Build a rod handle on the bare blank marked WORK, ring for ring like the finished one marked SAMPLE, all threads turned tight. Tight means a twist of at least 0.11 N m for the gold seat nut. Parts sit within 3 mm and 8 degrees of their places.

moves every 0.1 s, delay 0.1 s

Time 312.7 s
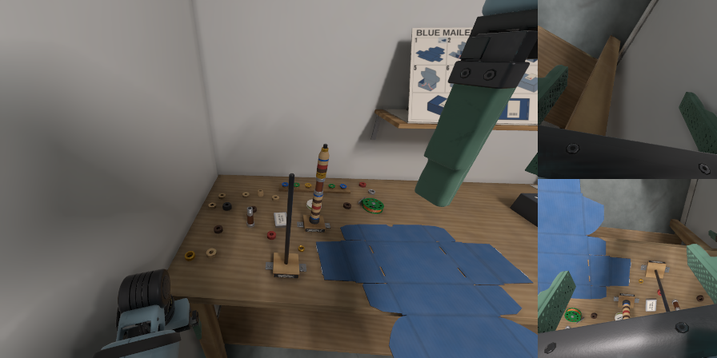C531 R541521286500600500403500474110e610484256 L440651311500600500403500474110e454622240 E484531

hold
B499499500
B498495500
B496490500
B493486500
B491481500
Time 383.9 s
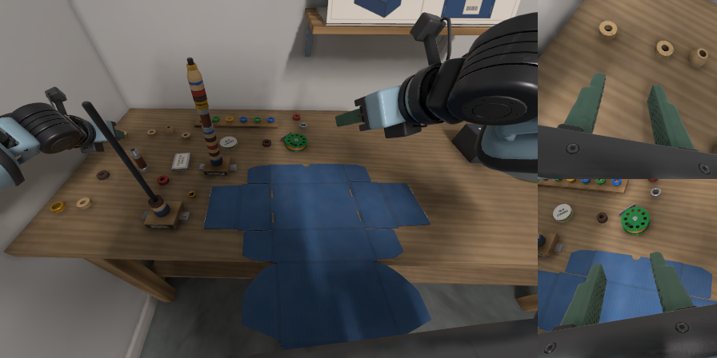C549 R538556342471564571593500538045e619558281 L386593376483564575597500523043e369547260 E494549

B536495500
B521497500
hold
hold
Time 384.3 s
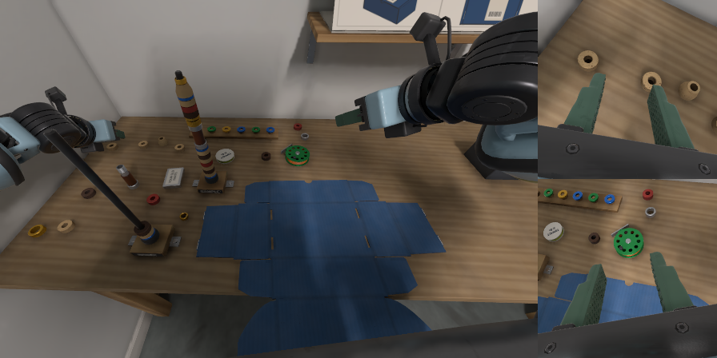C549 R538556342471565571593500538045e619557283 L386593376482565574597500523043e369547262 E494549

hold
hold
hold
hold
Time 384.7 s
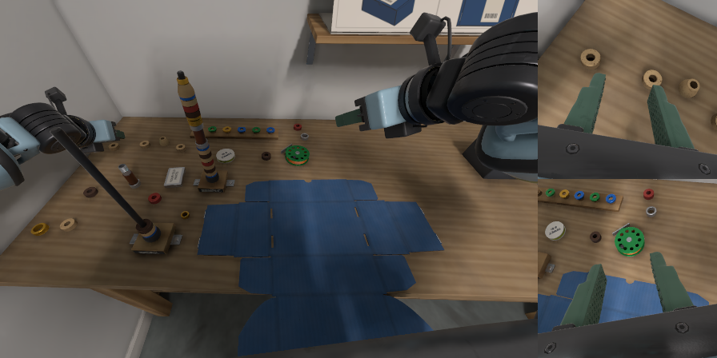C549 R538556342471564571593500538045e619558284 L385593376482564575597500523043e369547264 E494549

hold
hold
hold
L491505506500499500500
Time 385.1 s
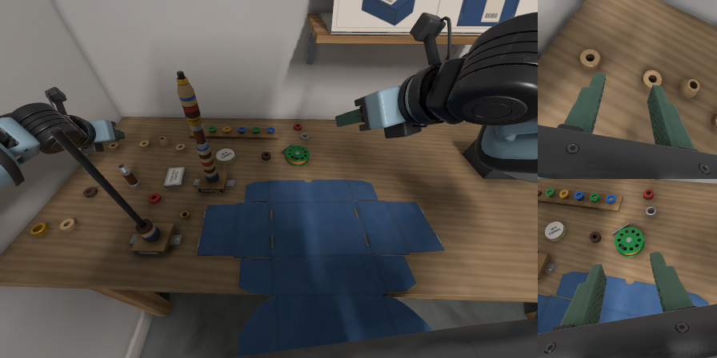C549 R538556342471564571593500538045e619558284 L385593376482564575597500523043e369547264 E494549

L481509512500498500500
L474513516500497500500
L472515518500496500500
L473514517500496500500
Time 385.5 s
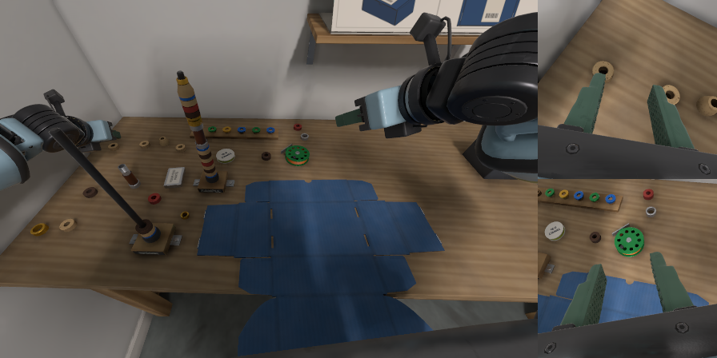C549 R538556342471564571593500538045e619558284 L377597382480564574596500526043e372549266 E494549

L478511514
L488506508500499500500
hold
L499499500
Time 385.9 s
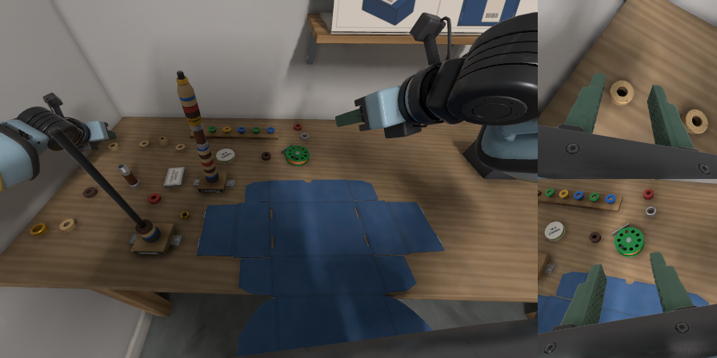C549 R538556342471564571593500538045e619558284 L370601387478565573596500529043e376552271 E494549

hold
L499502501
L498512507
L496522512
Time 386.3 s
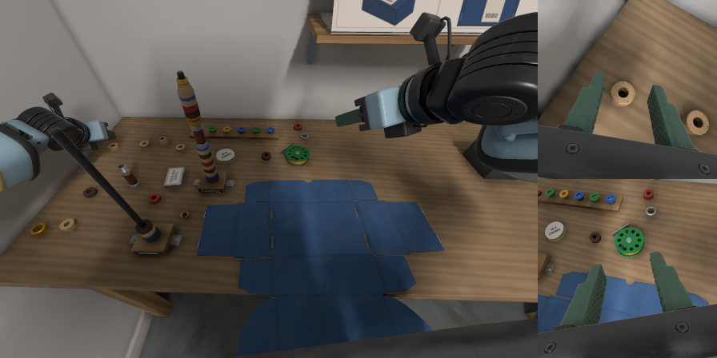C549 R538556342471564571593500538045e619558285 L369602387478564573596500529043e376552271 E494549

L497526510
L498523506
L499513502
hold
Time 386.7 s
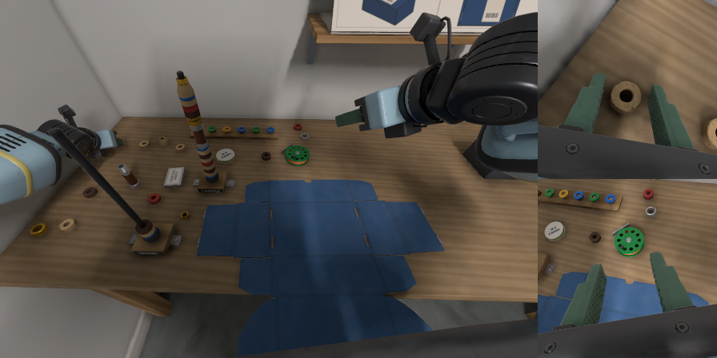C549 R538556342471564571593500538045e619558284 L368612391478565573596500529043e382557276 E494549

L500500500
hold
L500501500500500500483
hold
hold
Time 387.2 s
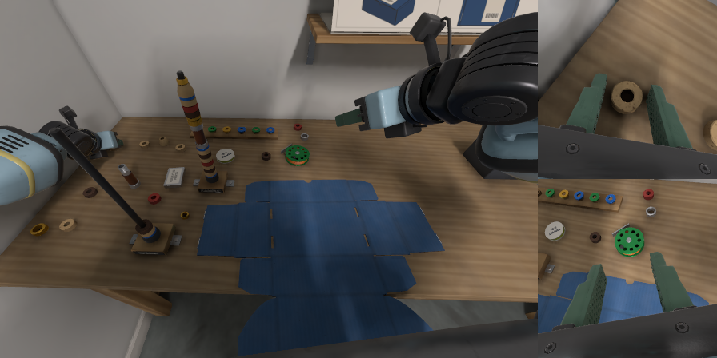C549 R538556342471564571593500538045e619558284 L368612391478564573596500529040e383558276 E494549

hold
hold
L500500500500500500496
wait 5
L501500499
hold
L500500500
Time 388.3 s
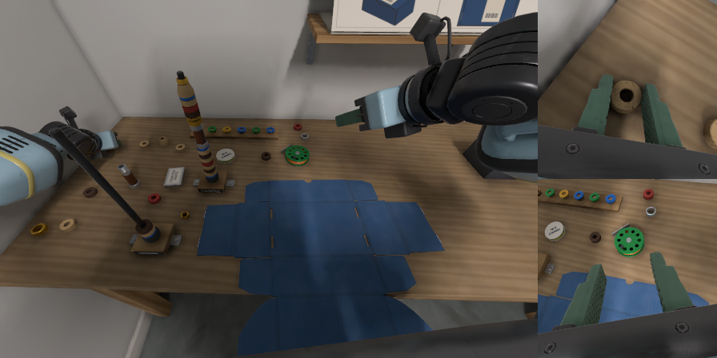C549 R538556342471564571593500538045e619558284 L368612391478564573596500529029e383558276 E494549

hold
L500498500
L501486500
L503473498
